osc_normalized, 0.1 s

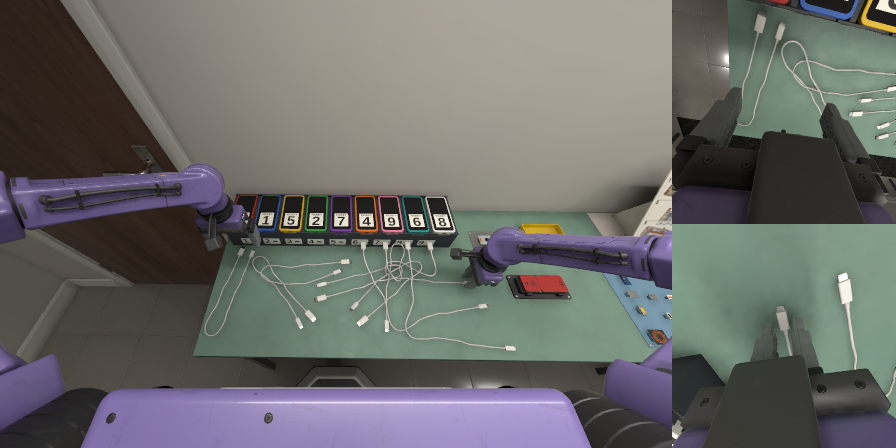R 416 -400 825, 0 0 -100, -100 4 0, 21. L 461 258 977, 0 0 -100, 0 -100 0, 94. Base. Head 0 55. Camera 123 0 1541, 57 0 -82, 0 -100 0

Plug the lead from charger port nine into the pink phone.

[0.001, 0.000, -0.005, 0.000, 0.000, 0.000, 0.55, 0.000, 0.000, 0.000, 0.000, 0.000, 0.000, -1.00, 0.000, 0.000, 0.000, 0.000, 0.000]
